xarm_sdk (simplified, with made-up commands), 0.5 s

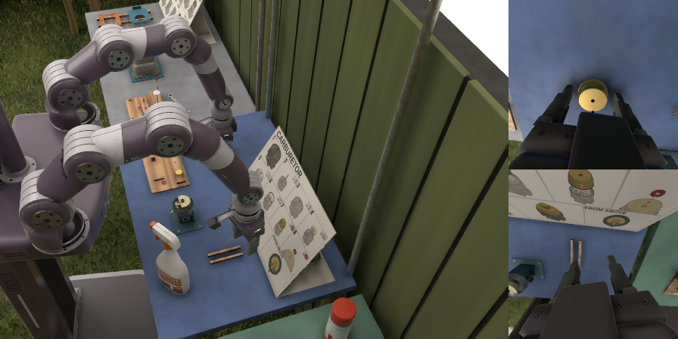R 491 -149 126, -1 0 -100, 48 -88 0, 54. L 471 303 18, 1 0 -100, 19 -98 0, 75. Base. Camera 376 -925 1292, 11 66 -75, 99 -13 3
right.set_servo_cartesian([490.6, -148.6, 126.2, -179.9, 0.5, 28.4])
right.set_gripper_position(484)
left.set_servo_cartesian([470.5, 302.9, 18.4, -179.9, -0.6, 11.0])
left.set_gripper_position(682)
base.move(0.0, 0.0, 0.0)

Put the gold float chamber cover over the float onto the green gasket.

right.set_servo_cartesian([490.7, -148.5, 126.2, -179.9, 0.5, 28.4])
left.set_servo_cartesian([470.5, 303.0, 27.1, -180.0, -0.4, 11.0])
left.set_gripper_position(442)
